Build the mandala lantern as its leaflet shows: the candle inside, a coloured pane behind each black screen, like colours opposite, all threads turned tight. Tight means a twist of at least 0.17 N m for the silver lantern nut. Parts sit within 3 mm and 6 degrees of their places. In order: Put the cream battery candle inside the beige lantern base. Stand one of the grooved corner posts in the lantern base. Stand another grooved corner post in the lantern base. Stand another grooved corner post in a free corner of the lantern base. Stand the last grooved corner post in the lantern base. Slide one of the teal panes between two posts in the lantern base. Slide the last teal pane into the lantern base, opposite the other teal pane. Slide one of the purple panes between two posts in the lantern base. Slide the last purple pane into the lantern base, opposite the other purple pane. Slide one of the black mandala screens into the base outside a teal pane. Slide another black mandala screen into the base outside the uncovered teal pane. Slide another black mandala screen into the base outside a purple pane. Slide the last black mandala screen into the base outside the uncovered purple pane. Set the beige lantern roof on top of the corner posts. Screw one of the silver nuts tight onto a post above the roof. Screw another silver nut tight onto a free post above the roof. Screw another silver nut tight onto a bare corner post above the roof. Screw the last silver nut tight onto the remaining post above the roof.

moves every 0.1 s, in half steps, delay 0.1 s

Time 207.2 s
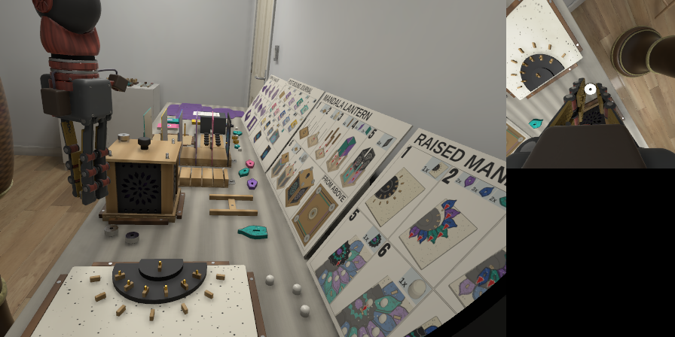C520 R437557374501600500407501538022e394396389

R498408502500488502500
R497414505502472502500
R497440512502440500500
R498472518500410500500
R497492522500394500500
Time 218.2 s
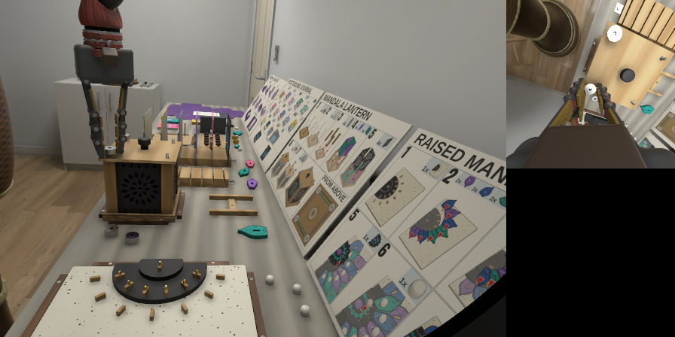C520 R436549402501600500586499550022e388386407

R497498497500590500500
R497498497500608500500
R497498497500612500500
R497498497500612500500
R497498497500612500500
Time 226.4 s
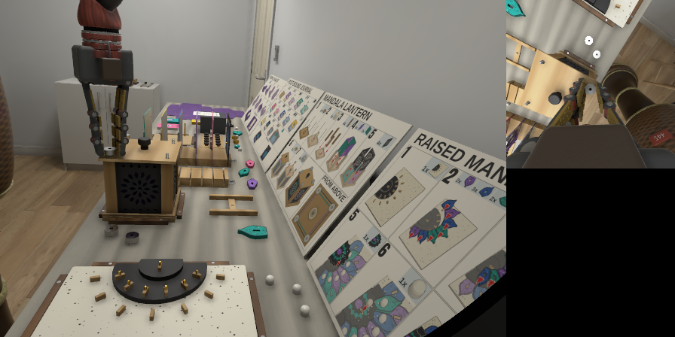C520 R436550402501600500411501455022e388386407

R496498499500612500500
R498498500500612500500
R498498500500612500500
R498498500500612500500
R498498500500612500500
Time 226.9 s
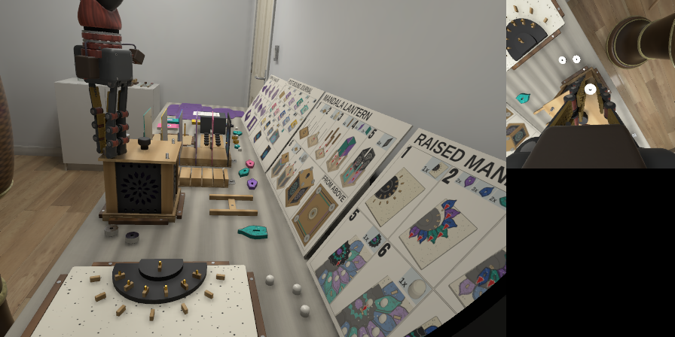C520 R436550402501600500418501557022e388387407

R498498500500612500500
R498498500500606500510
R498498500500566500509
hold
R498498500500504500500
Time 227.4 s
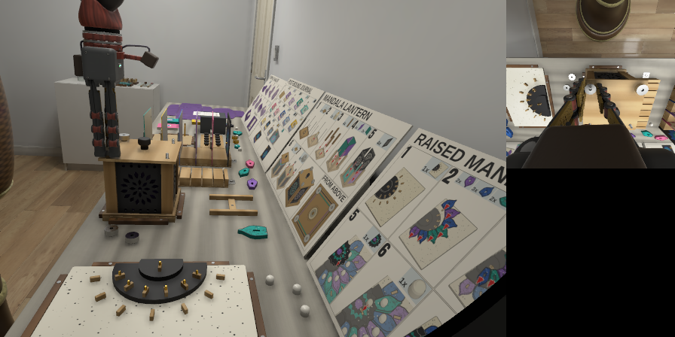C520 R436550402500600500485500599022e388387407

hold
hold
R497496497500492498500
R497496497500452498500
R497496497500410500500
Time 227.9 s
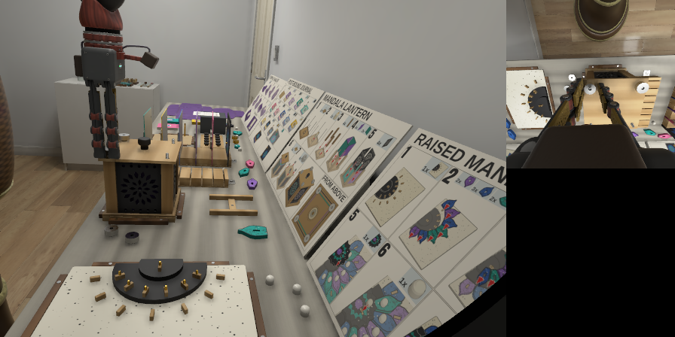C520 R436550402501600500479500598031e388387407

R498498498500390500500
R498498500500388500500
R496496499500388500500
R497496497500388500500
R497496497500388500500
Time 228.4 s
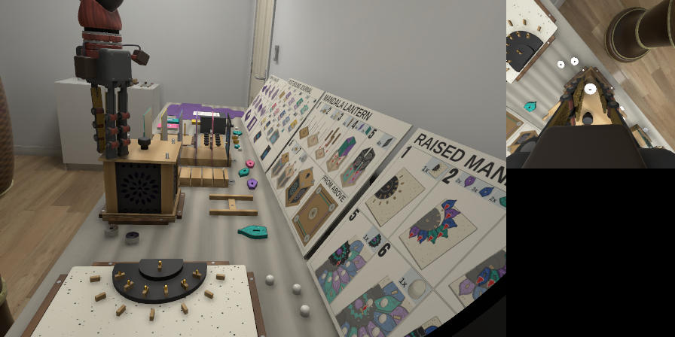C520 R436550402501600500406501533031e388387407

R497498497500388500500
R498498498500388500500
R498498498500388500500
R498496498500386500500
R498496498500386500500
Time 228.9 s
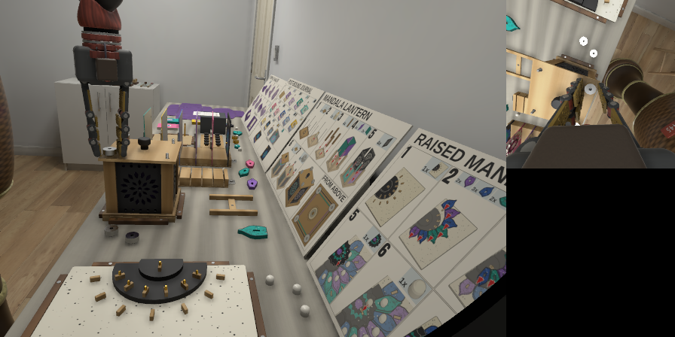C520 R436550402501600500419501442031e388387407

R498496498500388500500
R498498500500388500500
R498498500500388500500
R496496499500388500500
R497496497500388500500
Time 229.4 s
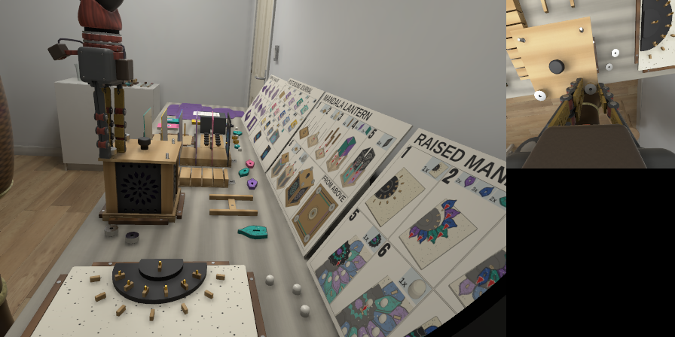C520 R436550402501600500523500403031e388387407

R498496498500388500500
R498498500500388500500
R498498500500388500500
R498498500500388500500
R498496500500388498500
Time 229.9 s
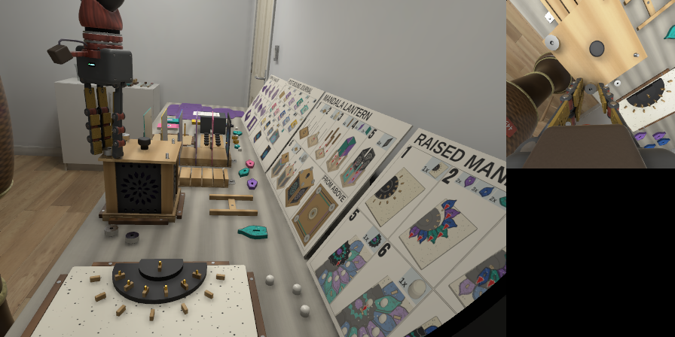C520 R436550402500600500596500473031e388387407

R496496499500388498500
R496496499500394500483
R498496498500434500500
R498498498500478500500
hold
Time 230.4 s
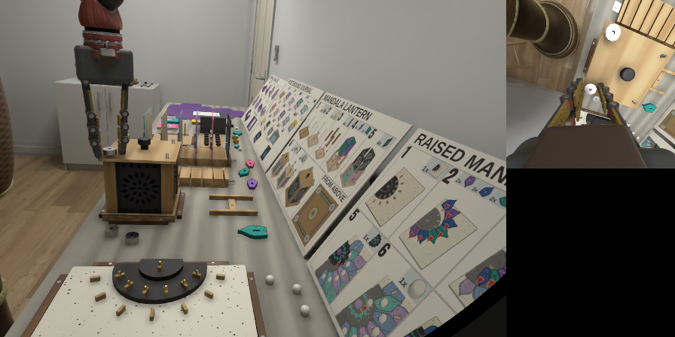C520 R436550402501600500585500552031e388387407

hold
hold
R496496499
hold
hold
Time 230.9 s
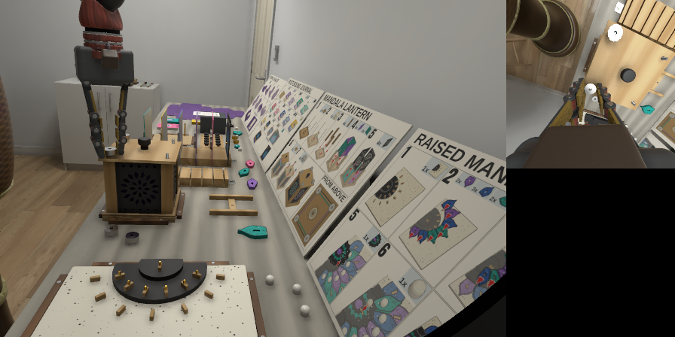C520 R436550402501600500585500552022e388387407

hold
hold
hold
R496496499500548500500
R496496499500598500500
R496496499500616500500
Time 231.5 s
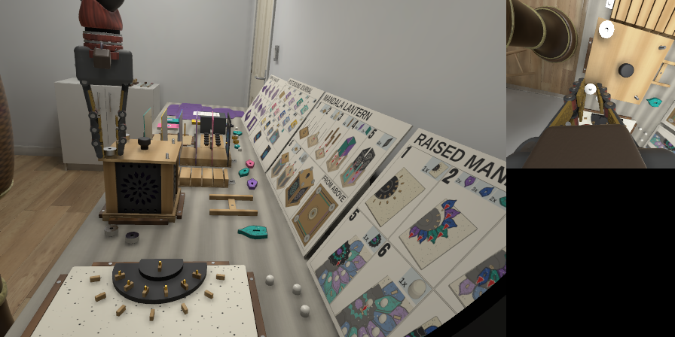C520 R436550402501600500598499519022e388387407

R496496499500618500500
R496496499500618500500
R496496499500618500500
R496496499500618500500
R496496499500618500500
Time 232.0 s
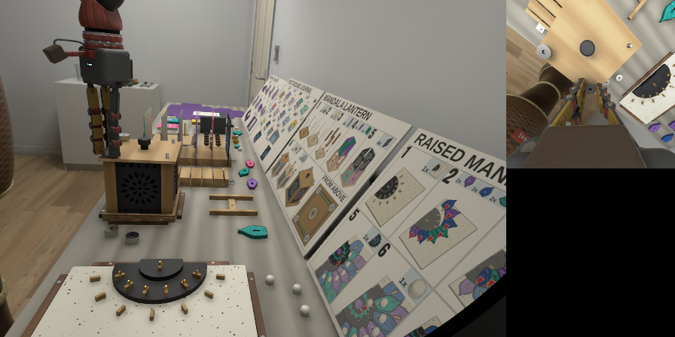C520 R436550402500600500561500421022e388387407

R496496499500618500500
R496496499500618500500
R496496499500618500500
R496496499500618500500
R496496499500618500500
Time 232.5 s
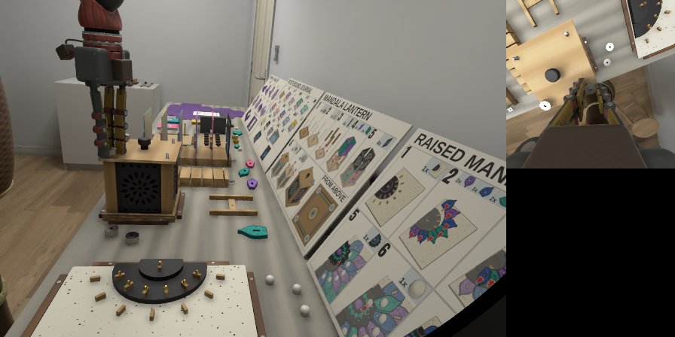C520 R436550402500600500456500410022e388387407

R496496499500618500500
R496496499500616500500
R498496500500616500500
R497496497500618500500
R497496497500620500500
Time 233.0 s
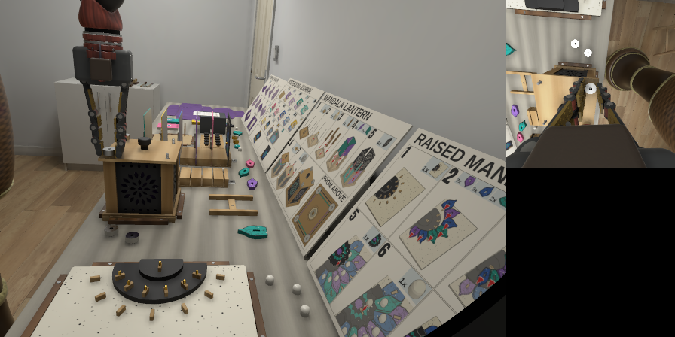C520 R436550403501600500400501497022e388387407

R497496497500620500500
R496496499500610500500
R498496500500570500500
hold
hold
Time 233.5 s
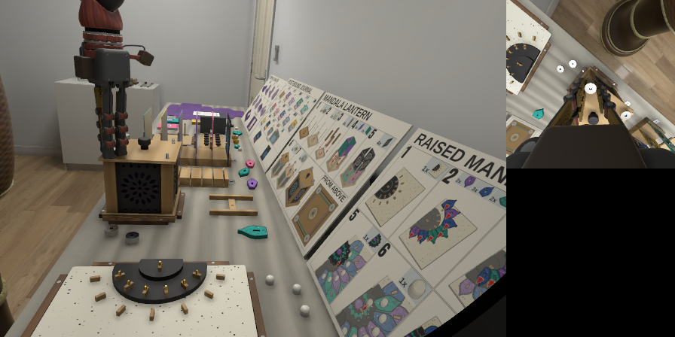C520 R436550402501600500425500566022e388387407

hold
R494498499500530500500
R494498499500554500500
R494498499500542500500
R498496500500516500500
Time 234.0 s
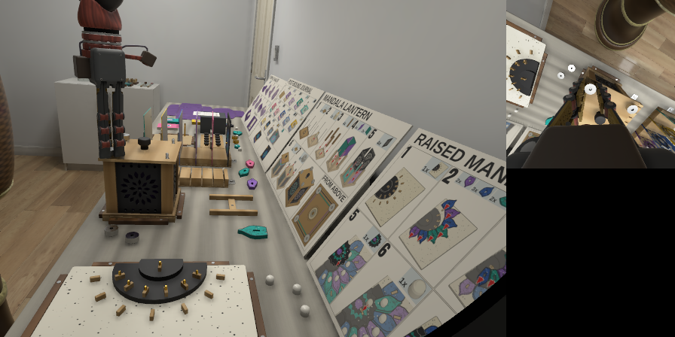C520 R436550402501600500444500583022e387387407

hold
hold
R498496500500500500512
hold
hold
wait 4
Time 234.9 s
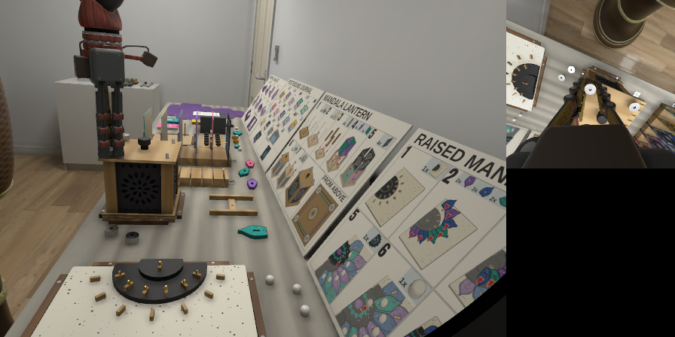C520 R436550402501600500445501584022e388387407

hold
hold
hold
hold
hold
hold
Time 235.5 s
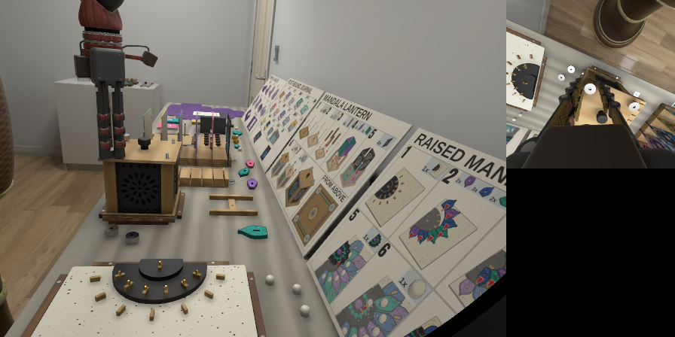C520 R436550402501600500445500584034e388387407

R497474497
R497450497500494500500
R499440494500466500500
R500448490500434500500
R503468486500412502500
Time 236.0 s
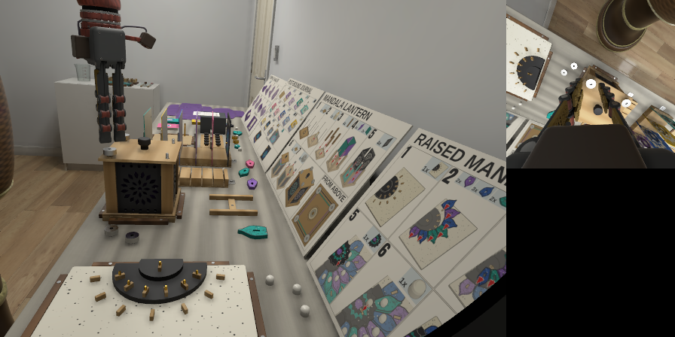C520 R436539401501600500426501567034e380380408

R503488484498400502500
R506498483498396502500
R503500484498396502500
R501498484498396500500
R501496484498396500500
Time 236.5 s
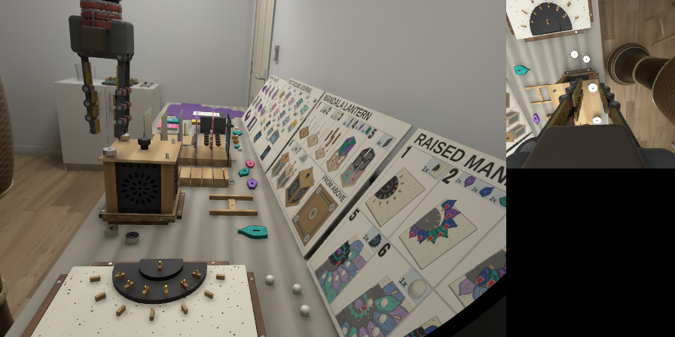C520 R438538397501600498403501476034e381380406

R501496484498396500500
R501498484498396498500
R503498484498396498500
R503496484500396498500
R503496486500398498500
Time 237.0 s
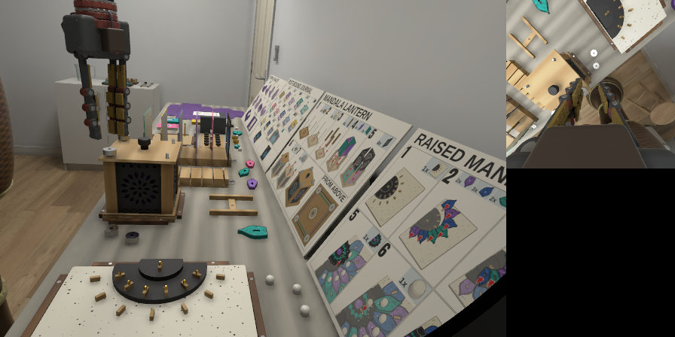C520 R439538394504600498457500410034e381380405

R503496486501400496500
R503496486501400496500
R501496486501400496500
R501498486500400498500
R503498486500400498500
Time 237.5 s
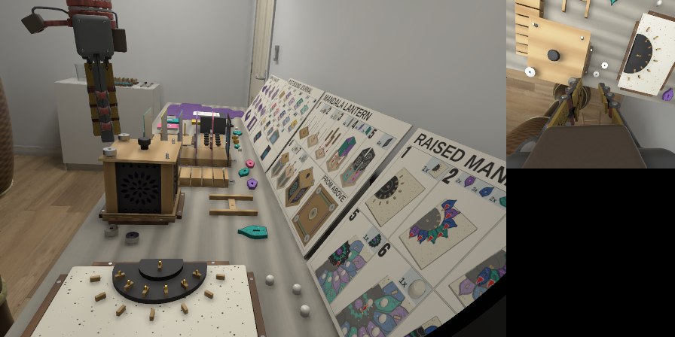C520 R440538390505600504557501418034e380381400

R503496484503400497500
R501496484503398497500
R501498486502396498500
R501500486502396498500
R501510486502400498500
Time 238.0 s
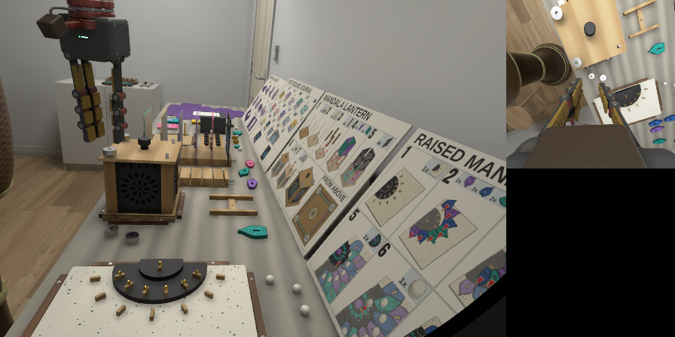C520 R441538387501600509600500490034e382383397

R501528486502408498500
R500552492502438500500
R499572496500472500500
R498580500
R498582502
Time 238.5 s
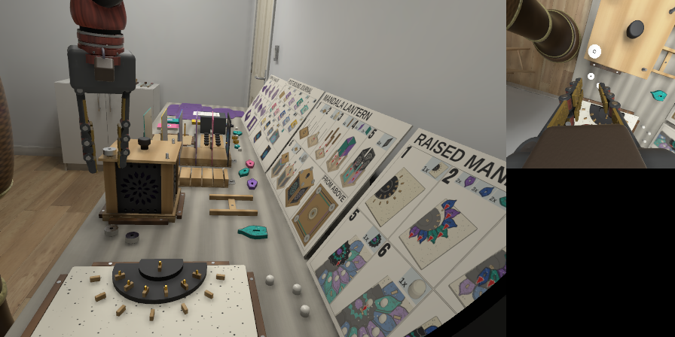C520 R442552384494599509588500547034e391392394

R496580501
R496578499
R498564498
R496546499
R496522499
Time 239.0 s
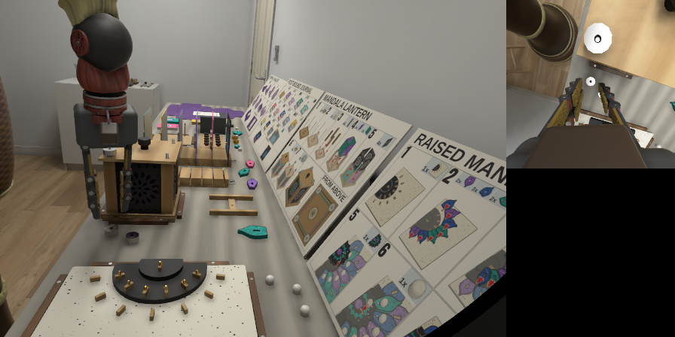C520 R442574384495599509589500546034e402410391

R498504500
hold
hold
R498518502500498500500
R497538503500496500500
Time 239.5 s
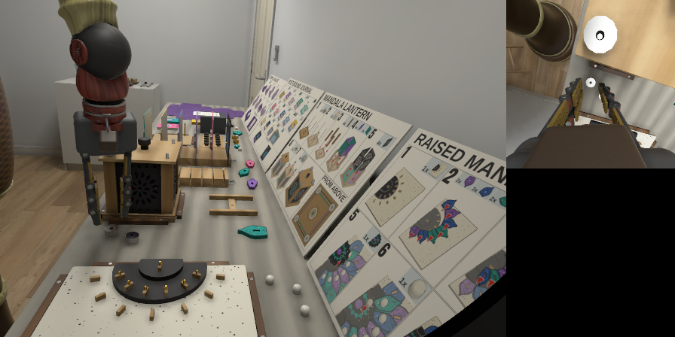C520 R442576384495599509588500547034e403412390

R495542503
R496530501
R496514501
hold
R496496499
